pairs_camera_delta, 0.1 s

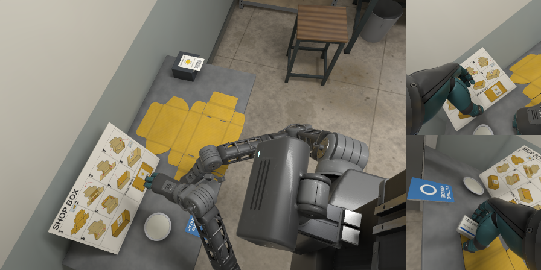R -43 230 1184, 7 44 89, -87 47 -17, 64, tips 15 7 125, 21 86 125, 4 86 125, -12 87 122. L -136 175 973, -24 29 93, 86 51 6, 60, tips 15 -10 125, 21 -84 125, 4 -84 125, -12 -85 122. Base. Camera 1973, -8 -44 -89

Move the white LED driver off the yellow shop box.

R: position x=+0 y=+0 z=+0 grip=-13 thumb thumb_x=+0 thumb_y=+11 thumb_z=-1 index index_x=+0 index_y=-7 index_z=+0 middle middle_x=+0 middle_y=-3 middle_z=-1 ring ring_x=+0 ring_y=-2 ring_z=+0 | L: position x=+0 y=+0 z=+0 grip=-1 thumb thumb_x=+0 thumb_y=+0 thumb_z=+0 middle middle_x=+0 middle_y=+0 middle_z=+0 ring ring_x=+0 ring_y=+0 ring_z=+0
